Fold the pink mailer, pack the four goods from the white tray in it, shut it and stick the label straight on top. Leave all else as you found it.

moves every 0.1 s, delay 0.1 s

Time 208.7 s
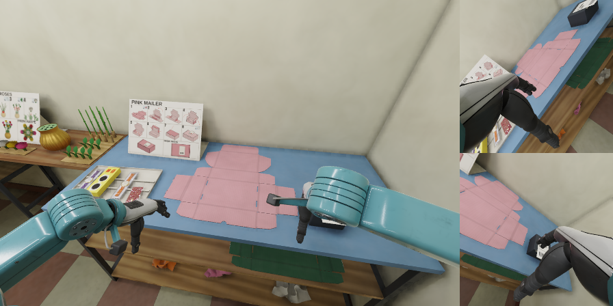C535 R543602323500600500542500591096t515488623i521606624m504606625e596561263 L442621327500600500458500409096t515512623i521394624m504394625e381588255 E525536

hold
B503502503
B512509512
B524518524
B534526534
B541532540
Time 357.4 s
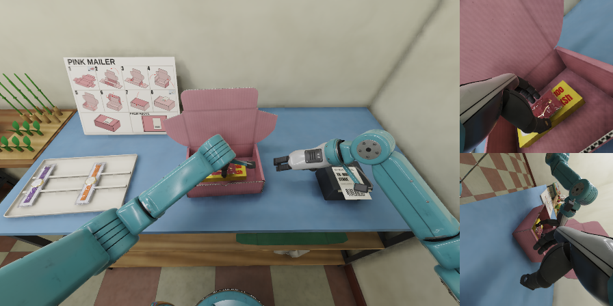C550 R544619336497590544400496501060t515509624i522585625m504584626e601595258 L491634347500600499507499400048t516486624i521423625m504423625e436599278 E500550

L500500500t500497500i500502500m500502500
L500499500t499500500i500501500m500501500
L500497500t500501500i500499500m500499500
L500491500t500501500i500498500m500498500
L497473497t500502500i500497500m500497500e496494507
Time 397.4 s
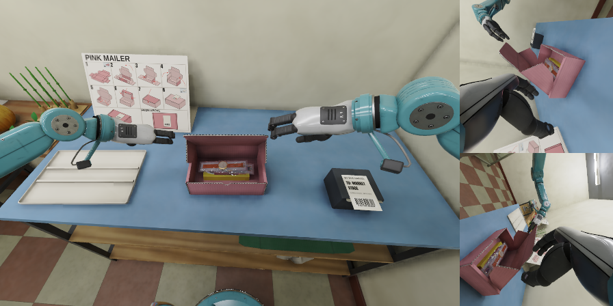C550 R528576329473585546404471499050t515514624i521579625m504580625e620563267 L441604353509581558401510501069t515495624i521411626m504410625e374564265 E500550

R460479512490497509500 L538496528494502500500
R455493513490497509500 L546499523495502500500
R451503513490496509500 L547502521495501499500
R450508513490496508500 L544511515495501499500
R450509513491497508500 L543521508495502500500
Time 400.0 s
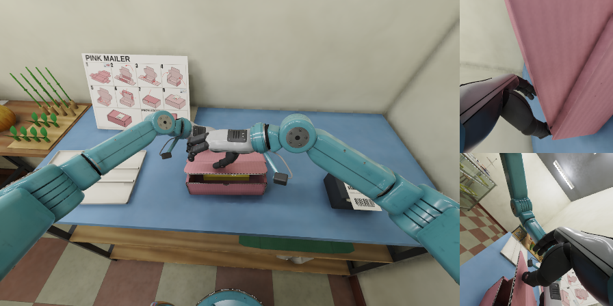C550 R482595321446583512416445503050t514515624i521579625m504580625e588586283 L480627371514582556401511508069t515495624i521411626m504410625e412580290 E500550

R500543486t502499501 L500502496511500500500
R500542491 L500502497
R500536495
R500529499 L500502499i501499500
R500522502
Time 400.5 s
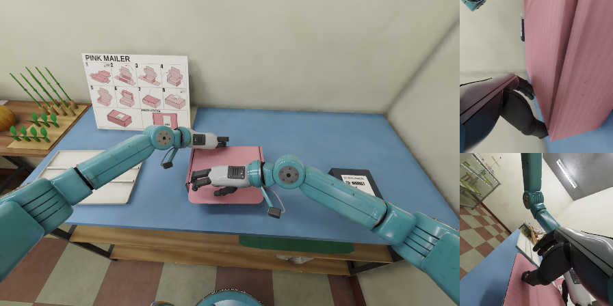C550 R482617314446583512416445502049t515515625i521579625m504580625e589594274 L481627370514571569401510509069t515495624i520411626m504410625e408583286 E500550

R500518504t501498500
R499516507t502496500
R498514506500500500500t501494500 Li502499500
R499513495504500500500t500492500
R500513484508500500500t498491500
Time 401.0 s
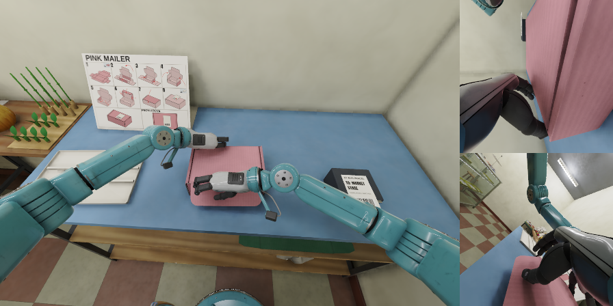C549 R481625316446583512416445502046t518519624i521579625m504580625e586596272 L480627371514571569401510509070t515495624i520411625m504410625e408583286 E500550

R500510479511500500500t497491500
R500506480512500500500t497492501
R500503488508500501500t498493501 Li502500499
R500500497504500501500t498496500
Rt498499500 Li502500500
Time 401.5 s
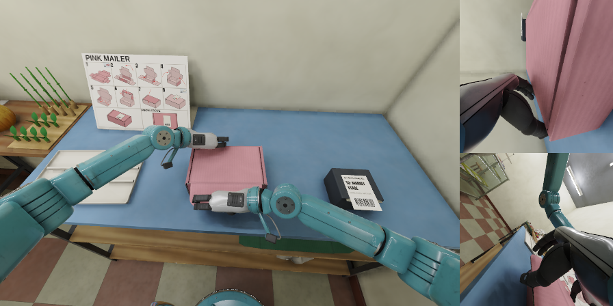C549 R482629308446580526416446493055t516510625i521579625m504580625e590599265 L480627370514572568401511509070t515495624i521411625m504410625e408583286 E500550

R500499500500500500500t500504500
Rt501507500i500495500m500498500
Rt501507500m500497500
Rt500505499
hold
